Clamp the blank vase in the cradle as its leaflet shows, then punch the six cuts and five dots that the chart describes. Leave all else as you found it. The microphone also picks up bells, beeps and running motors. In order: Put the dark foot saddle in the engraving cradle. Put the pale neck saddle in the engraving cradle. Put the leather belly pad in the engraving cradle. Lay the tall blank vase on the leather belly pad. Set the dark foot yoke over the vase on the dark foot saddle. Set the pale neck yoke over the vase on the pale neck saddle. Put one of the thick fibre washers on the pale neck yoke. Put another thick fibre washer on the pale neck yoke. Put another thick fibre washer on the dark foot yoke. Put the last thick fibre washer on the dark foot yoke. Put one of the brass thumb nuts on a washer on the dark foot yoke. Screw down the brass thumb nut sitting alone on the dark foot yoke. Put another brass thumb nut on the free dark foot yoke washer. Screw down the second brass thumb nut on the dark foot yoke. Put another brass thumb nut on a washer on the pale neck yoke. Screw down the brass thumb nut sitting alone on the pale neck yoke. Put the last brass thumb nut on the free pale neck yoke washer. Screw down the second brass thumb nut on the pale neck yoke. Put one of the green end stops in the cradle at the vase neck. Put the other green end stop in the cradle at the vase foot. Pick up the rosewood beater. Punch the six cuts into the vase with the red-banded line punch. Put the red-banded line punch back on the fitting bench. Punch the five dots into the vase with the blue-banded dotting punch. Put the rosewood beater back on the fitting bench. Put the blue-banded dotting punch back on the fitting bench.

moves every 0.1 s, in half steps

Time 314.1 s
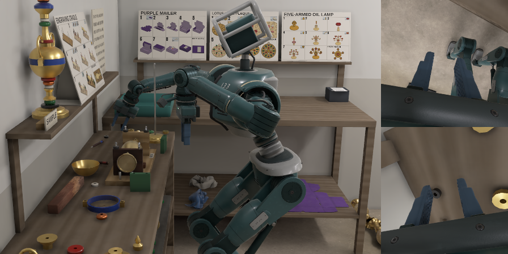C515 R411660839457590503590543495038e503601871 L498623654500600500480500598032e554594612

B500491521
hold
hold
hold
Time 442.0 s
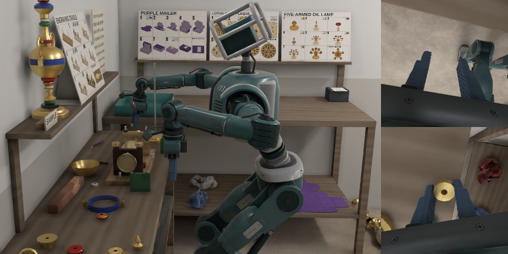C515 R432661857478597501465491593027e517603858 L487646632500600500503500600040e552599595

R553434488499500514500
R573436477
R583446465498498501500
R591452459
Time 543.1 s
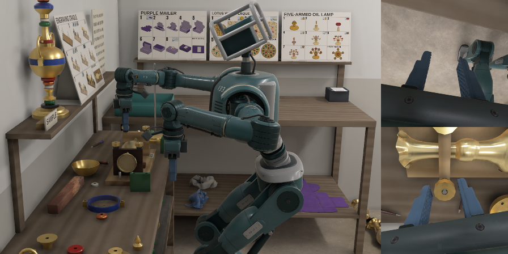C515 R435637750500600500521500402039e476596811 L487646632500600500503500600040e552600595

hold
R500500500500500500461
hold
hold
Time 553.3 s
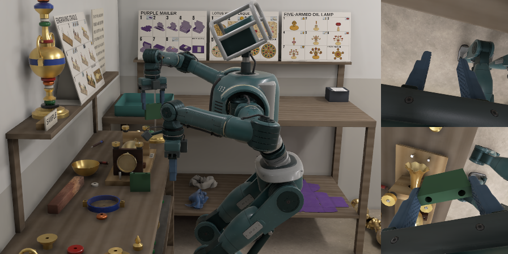C515 R460621772501600500591499541070e494581837 L487646632500600500503500600040e552600595

R455514497501538502500
R456514495501538502500
R458514497500536500500
R463512497500532500500
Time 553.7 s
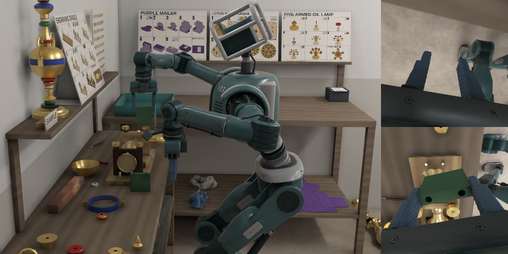C515 R451624771501600500599499514070e490581833 L487646632500600500503500600040e552600595

R469510498500528500500
R479506497500520503500
R486504499500512503500
R493500501
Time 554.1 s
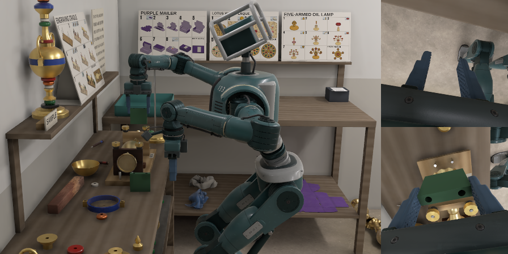C515 R446626770500600500600500499070e489582831 L487646632500600500503500600040e552600595

R497500500
hold
hold
R501512502502502499500
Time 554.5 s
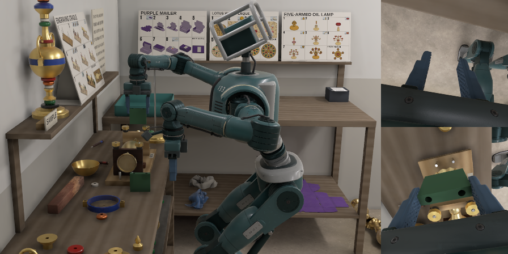C515 R446626770500600500600500498070e488582831 L487646632500600500503500600040e552600595

R503528503
R503540503e501508504
R501540502e501508504
R501532502e501514507
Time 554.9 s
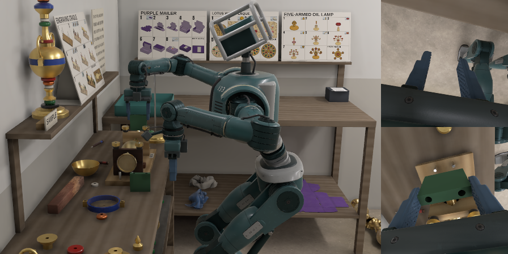C515 R446633771500600501600500497070e488584832 L487646632500600500503500600040e552600595

R500524500e500514506
R500510500e501508504
hold
hold
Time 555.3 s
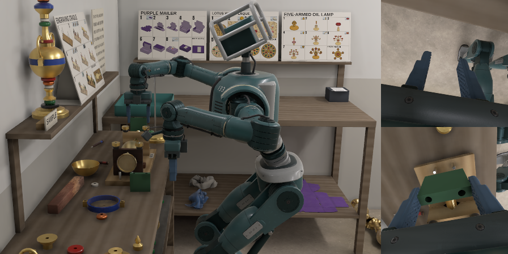C515 R446636771500600500600500497070e488586832 L487646632500600500503500600040e552600595

hold
R500520497
R499538496
R499544496
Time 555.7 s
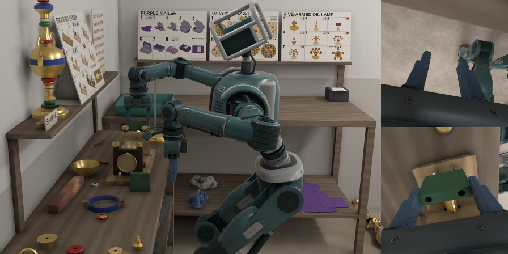C515 R446641770500600501600500497070e488587832 L487646632500600500503500600040e552600595

R500536497
R502530499498500501500
R502524499
R500518500
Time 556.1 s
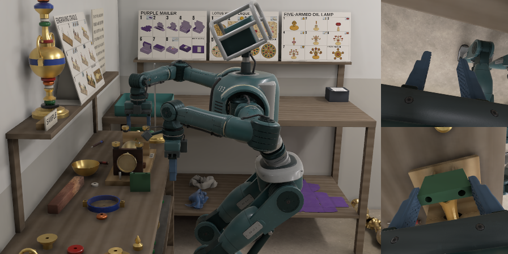C515 R446647770500600500600500497070e487590833 L487646632500600500503500600040e552600595

R500514500
R500514500
R501514502
hold
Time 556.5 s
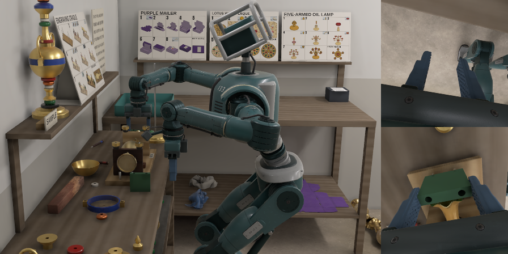C515 R446649770500600500600500497070e487592833 L487646632500600500503500600040e552600595

hold
R502500499
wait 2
R502508499
R502514499
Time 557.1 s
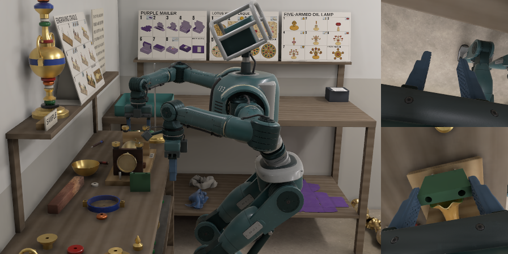C515 R446650770499600500600501497070e487592833 L487646632500600500503500600040e552600595

R502518499
R503518500500500497500
R503520500
R503518500
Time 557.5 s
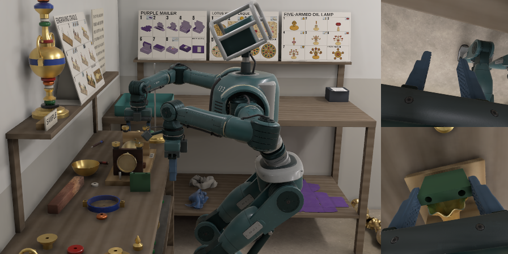C515 R446654770500600500600500497070e487594833 L487646632500600500503500600040e552600595

R503512500
R503510500
hold
hold
R503506500502498499514
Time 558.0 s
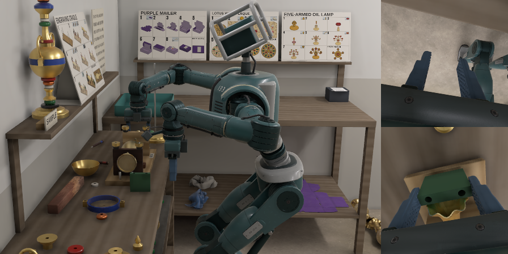C515 R446654770500600500600500497070e487594833 L487646632500600500503500600040e552600595

R503502500 L498500501500498500540
R500480500 L497498505500494500540
R500456500e505476503 L492498512500488500540
R505434503e510462505 L486498520500478500535
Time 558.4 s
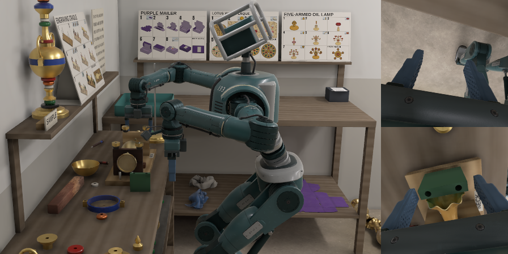C515 R446649770501600501600499498084e487592832 L486645634500600501497499600066e551600595

R518426511 L481498524500470500500
R548448528 L479496528500466500500
R578480544500502500500 L478496532500466500500
R595500555 L476494534500464500500
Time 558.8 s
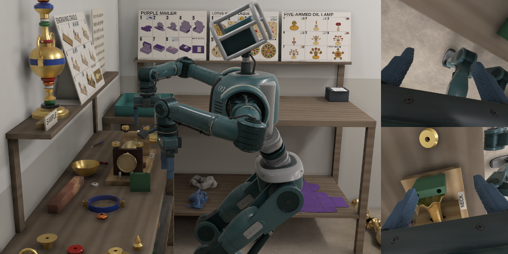C515 R458640777500600501600500497084e494587839 L481645640500600501473499596087e543600595

R598504558 L476496534500462500500
R593506562 L476496534500462500500
R587508570 L476496534498464501500
R573510582 L476496534498464501500
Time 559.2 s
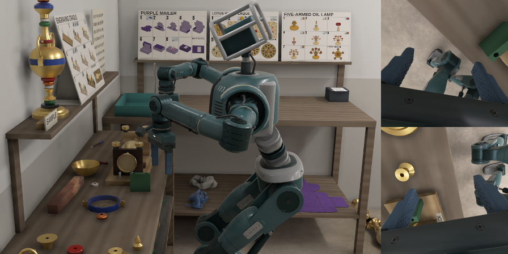C515 R476642791500600501600500497084e511590854 L476644647500600500448500585087e533601596

R560510594 L476496534500462500500
R548510601 L475496532500462500500
R543512605 L475496532500462500500
R539512606 L476496534500462500500
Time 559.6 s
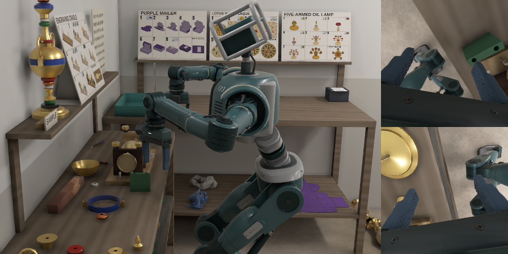C515 R486644812500600500600500497084e535597864 L471643653500600500427500568087e523601599

R536512601 L478496532500464500500
R532510589 L478494532500464500500
R526508573 L478494532498462501500e461494515
R517506551e547516496 L475496532498462501500e461490515
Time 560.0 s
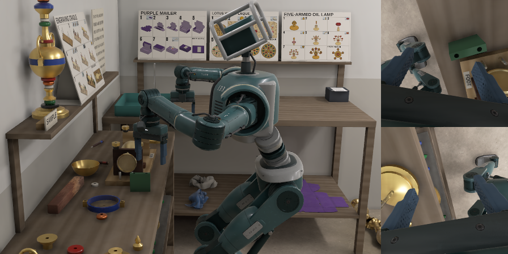C515 R492646829500600500600500497084e556602865 L467642660500600499411500546087e514601602

R513504534 L475498532501462502500e462494520
R507502518 L476496534501464502500
L478494532500464500500
L478496532500464500500
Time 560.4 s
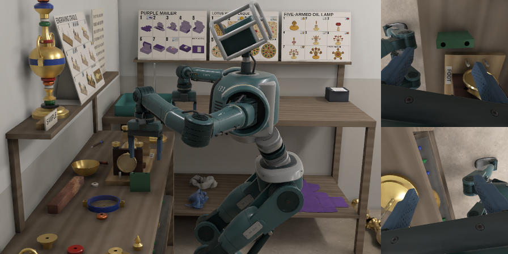C515 R494646832500600501600500497084e560604864 L462641667500600500402500521087e505600606

L476496531500464500500
L479496528500468500500
L483498523500474500500
L489498515501482502500
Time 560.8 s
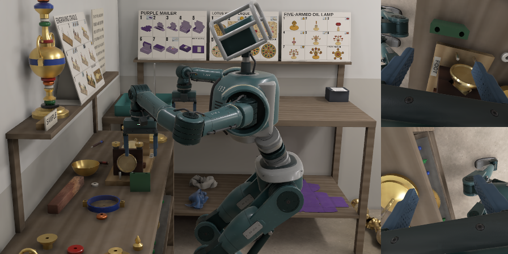C515 R493646832500600501600500497084e560604864 L458640673501600500400501499087e499600611

L492498509501490502500
L497498505
L500500503500498500500
hold
